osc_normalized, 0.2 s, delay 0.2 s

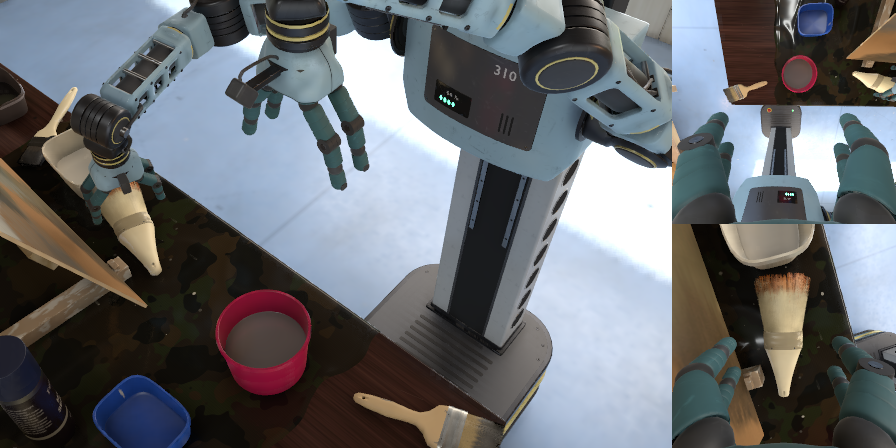R 489 -468 114, -8 -22 -97, -95 33 0, 100, tips 19 -58 131, 19 58 131, -19 58 131, -19 -58 131. L 475 -28 494, 0 0 -100, 0 -100 0, 112, tips 19 66 131, 19 -66 131, -19 -66 131, -19 66 131. Camera 870 358 985, -50 -43 -75, -65 76 0

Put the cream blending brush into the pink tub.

[0.000, 0.002, -0.026, 0.000, 0.000, 0.000, -0.13, 0.000, 0.026, -0.002, 0.000, -0.035, -0.010, 0.000, -0.035, -0.010, 0.000, 0.035, -0.010, 0.000, 0.000, 0.000, 0.000, 0.000, 0.000, -1.00, 0.000, 0.000, 0.000, 0.000, 0.000, 0.000, 0.000, 0.000, 0.000, 0.000, 0.000, 0.000]
